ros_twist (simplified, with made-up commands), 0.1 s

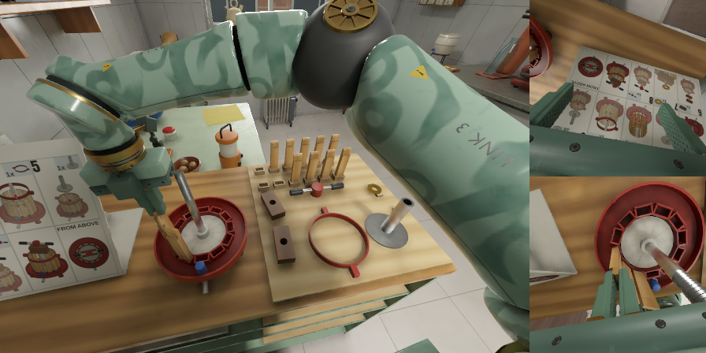R 449 118 1017, -1 -2 -100, -7 -100 2, 6. L 382 356 1142, 17 0 -99, 0 100 0, 110. Base. Head -16 43. Camera 170 -22 1318, 70 -20 -69, -27 -96 0

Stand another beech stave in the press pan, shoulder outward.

right_twist: {linear: {x: -0.002, y: -0.008, z: -0.016}, angular: {x: -0.01, y: 0.02, z: 0.00}}
right_gripper: {position: 0.022}
left_twist: {linear: {x: 0.000, y: 0.000, z: 0.000}, angular: {x: 0.00, y: 0.00, z: 0.00}}
left_gripper: {position: 0.110}
cmd_vel: {linear: {x: 0.000, y: 0.000}, angular: {z: 0.00}}
head: {pan: 0.00, tilt: 0.00}
